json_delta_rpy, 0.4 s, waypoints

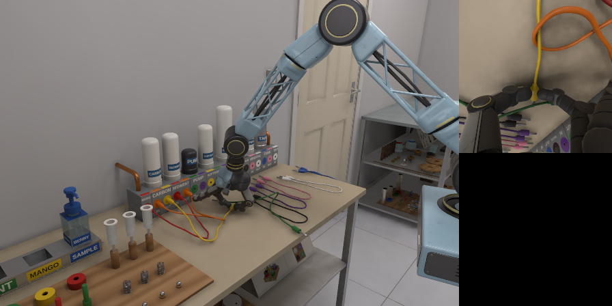R 760 -29 813, 14 -17 -97, 98 13 12, 8, tips 0 -19 158, 30 131 151, 0 13 160, -30 118 163. Base. Camera 244 987 1415, 43 -84 -33, -89 -46 0

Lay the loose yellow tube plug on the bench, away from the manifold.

{"arm": {"position": {"x": -7.7, "y": 5.8, "z": 77.4}, "rotation": {"roll": -1.6, "pitch": 4.0, "yaw": 0.3}, "grip": 0.00, "thumb": {"thumb_x": 0.0, "thumb_y": 13.0, "thumb_z": -6.9}, "index": {"index_x": 0.0, "index_y": -15.0, "index_z": 14.1}, "middle": {"middle_x": 0.0, "middle_y": -19.1, "middle_z": -11.0}, "ring": {"ring_x": 0.0, "ring_y": -1.0, "ring_z": 1.0}}, "base": {"forward": 0.1, "left": 0.0, "turn_left": 0.0}}
